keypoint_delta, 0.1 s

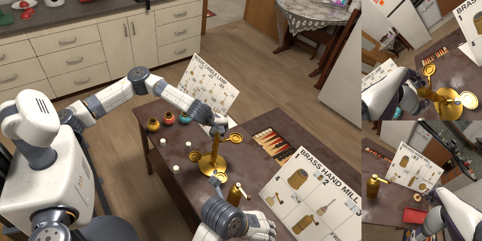R 188 733 258, 0 100 0, 98 0 21, 96, tips 15 -12 123, 21 106 124, 4 106 125, -13 107 122, -28 104 102. L 156 809 684, 1 100 -1, -78 0 -62, 34, tips 15 -22 124, 24 -71 125, 6 -71 125, -10 -40 66, -22 -39 59. Base. Camera 1044, 0 72 69, 100 0 0

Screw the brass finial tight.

R500500500 L501500498523500496476500510t500495500i500505500m500504500r500500500l500500500 B500500500
